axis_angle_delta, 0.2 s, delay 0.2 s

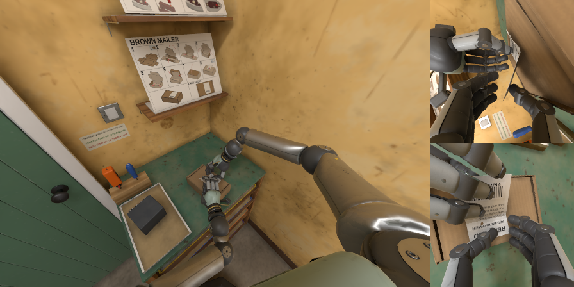R 618 -150 927, 13 43 -89, 86 40 32, 18, tips 0 -17 143, 23 19 146, 0 19 146, -23 19 146. L 560 -101 957, 99 -2 -11, -9 47 -88, 19, tips 0 21 145, 23 -15 146, 0 -16 146, -23 -16 147. Base. Head -16 41. Camera 133 -25 1593, 73 -21 -66, -28 -96 0

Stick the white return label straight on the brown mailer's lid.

right position: -0.2 0.6 0.8; rotation: 0.00 -0.97 -0.23 0.3; gripper: 2.5; thumb: 0.0 -0.6 0.3; index: 0.0 0.0 0.0; middle: 0.0 0.0 0.0; ring: 0.0 0.1 0.0
left position: 0.1 0.0 0.0; rotation: 0.07 0.94 0.35 0.1; gripper: 1.6; thumb: 0.0 -0.2 -0.1; index: 0.0 0.0 0.0; middle: 0.0 0.0 0.0; ring: 0.0 0.1 0.0
base: 0.0 0.0 0.0
